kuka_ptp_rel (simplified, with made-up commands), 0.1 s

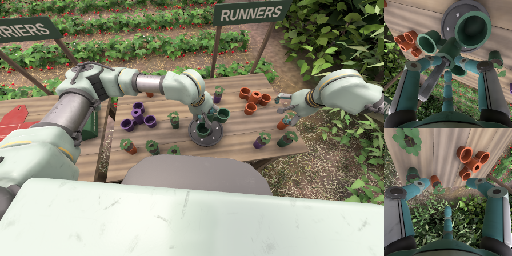R joints 61 69 -68 123 84 -94 91, 483 -368 237, 43 -7 -90, 89 -13 44, 81, tips 0 -49 146, 42 24 146, -42 24 146. L joints 74 21 -89 117 80 -94 87, 465 -31 216, 35 -28 -90, -70 56 -44, 31, tips 0 24 147, 20 -12 147, -20 -12 147. Torso joints 475. Base. Camera 93 3 714, 49 4 -87, 7 -100 0

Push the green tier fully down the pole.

R: GRIP(81.5)
L: PTP_REL {A1 -0.66, A2 -0.04, A3 -0.21, A4 -0.34, A5 -0.88, A6 0.39, A7 -0.33}
L: GRIP(31.5)
